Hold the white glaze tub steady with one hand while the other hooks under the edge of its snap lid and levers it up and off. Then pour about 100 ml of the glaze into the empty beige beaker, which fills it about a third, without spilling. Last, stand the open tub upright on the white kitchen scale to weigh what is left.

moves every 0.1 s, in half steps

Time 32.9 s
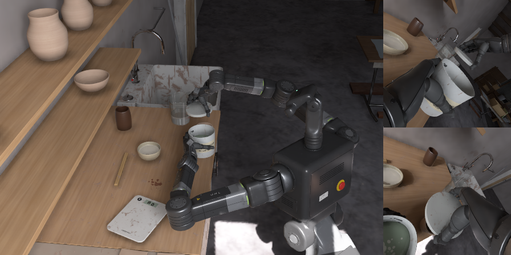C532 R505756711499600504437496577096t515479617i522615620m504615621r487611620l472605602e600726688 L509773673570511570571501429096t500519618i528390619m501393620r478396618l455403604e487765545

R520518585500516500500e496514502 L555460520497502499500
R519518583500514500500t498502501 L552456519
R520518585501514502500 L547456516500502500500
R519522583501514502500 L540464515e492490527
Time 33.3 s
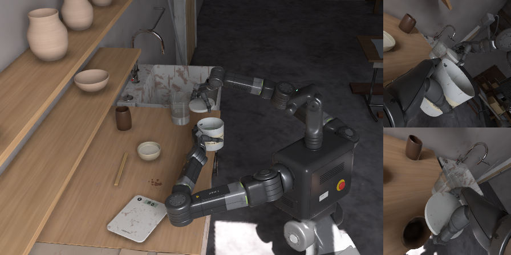C532 R508761728499600503445497584096t515478617i522615620m504614621r487611620l472605602e599729689 L519766677571511569570499428096t500519618i528390619m501393620r478396618l455403604e486766550

R518524580501514502500 L532470512
R514532566500514500500 L526478508
R512546547502514499500 L517482503
R510562528503514501500 L512488501
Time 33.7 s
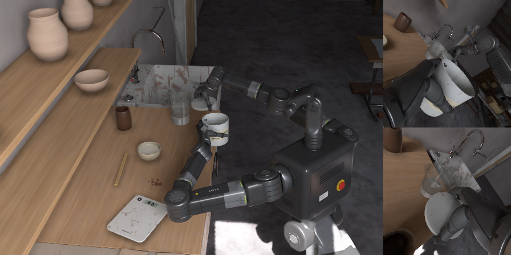C532 R511768742499600503454497589096t515478617i522615620m504614621r487611620l472605602e594735686 L524762679572511569569499428096t500519618i528390619m501393620r478396618l455403604e486765554

R508574514503516501500 L506492499
R507582506501516502500
R504584500500516500500
R504580498500514500500
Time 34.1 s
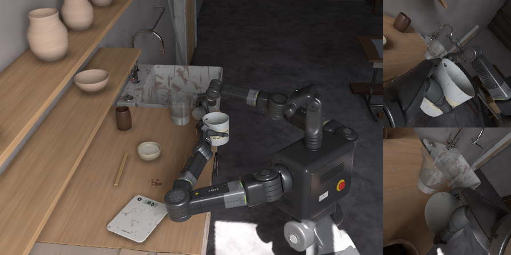C532 R511783745499600504463496593096t515478617i522615620m504614621r487611620l472605602e595743689 L524762680572511569569499428096t500519618i528390619m501393620r478396618l455403604e485765554

R503574497500510500500
R505560498501506502500t499503500i498487504m500496501r502496501e493526499
R505544498501504502500e495518498
R506528499
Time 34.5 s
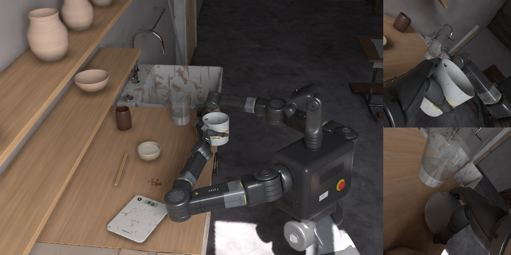C532 R511797745500600504469496595096t516478617i521615620m504614621r488611620l472605602e594749689 L524762680572511569569499428096t500519618i528390619m501393620r478396618l455403604e486765554

R505520498
R504508498
hold
hold
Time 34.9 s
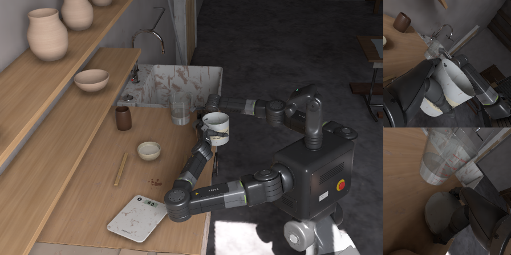C532 R511801745499600504469496595096t517479617i521615619m504614621r488611619l472605602e594751689 L524762680572511569569499428096t500519618i528390619m501393620r478396618l455403604e486765554

R505496498
hold
hold
Rt496502501m501496501
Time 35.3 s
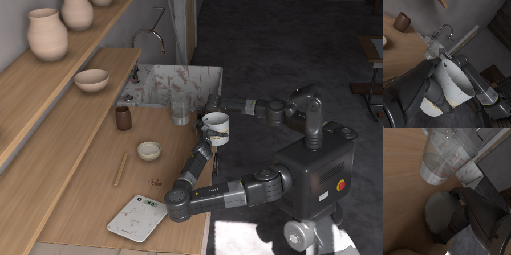C532 R511801745499600504469496595096t517479617i521615619m504614621r488611619l472605602e594750689 L524762680572511569569499428096t500519618i528390619m501393620r478396618l455403604e486765554

hold
R505496498
R505496496
hold
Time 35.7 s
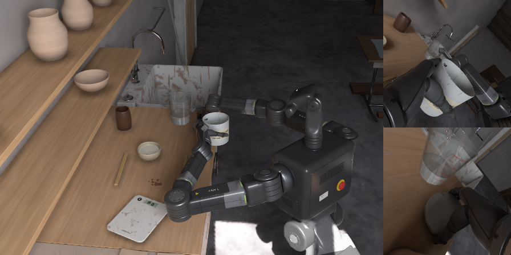C532 R511801744499600504469496595096t515478617i521615619m504614621r488611619l472605602e594750689 L524762680572511569569499428096t500519618i528390619m501393620r478396618l455403604e486765554

hold
L504496498
hold
hold
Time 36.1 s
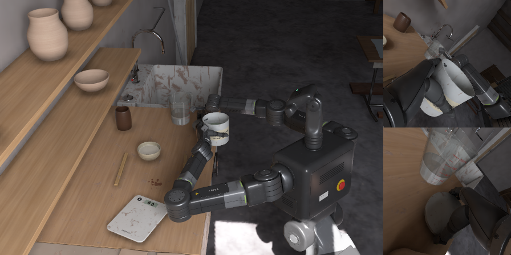C532 R511801744499600504469496595096t515478617i521615619m504614621r488611619l472605602e594750689 L524762679572511569569499428096t500519618i528390619m501393620r478396618l455403604e486765554

R505500498
R505504498
R506508499
R504508498
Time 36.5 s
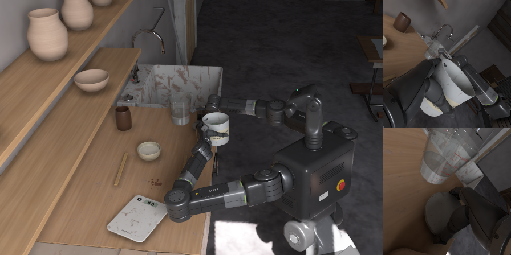C532 R511802744499600504469496595096t515478617i521615619m504614621r488611619l472605602e594751690 L524762679572511569569499428096t500519618i528390619m501393620r478396618l455403604e486765554

R504506498
R504496498
R504496498500500500500t499503501i499487505m500497501
hold
